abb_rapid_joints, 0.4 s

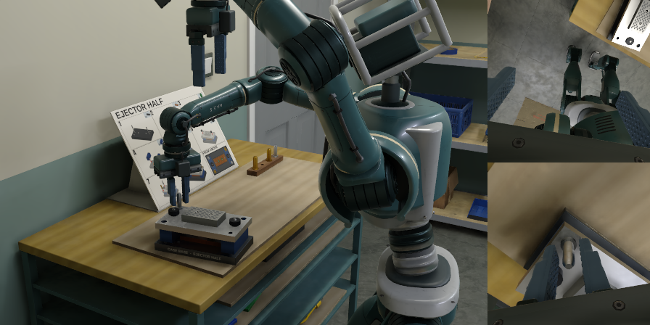R joints 102 12 -109 71 -73 79 -79, 535 -47 108, -1 0 -100, -72 -70 1, 24. L joints -15 147 54 79 145 -115 38, 347 231 496, 0 0 -100, 0 -100 0, 110. Torso joints 412. Base. Camera -13 1266 713, 26 -91 -34, -96 -27 0
T_ROB_R: MoveAbsJ [102.4,12.5,-108.9,71.0,-72.8,79.4,-79.3], vmax, fine, tool0;
T_ROB_R: g_MoveTo 23.8;
T_ROB_L: MoveAbsJ [-15.3,146.7,54.2,79.1,144.6,-115.0,38.4], vmax, fine, tool0;
T_ROB_L: g_MoveTo 110.0;
Set_torso [412.4];
Set_base [0.0,0.0,0.0];

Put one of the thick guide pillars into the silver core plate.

T_ROB_R: MoveAbsJ [105.9,13.4,-106.7,71.1,-70.9,83.5,-79.9], vmax, fine, tool0;
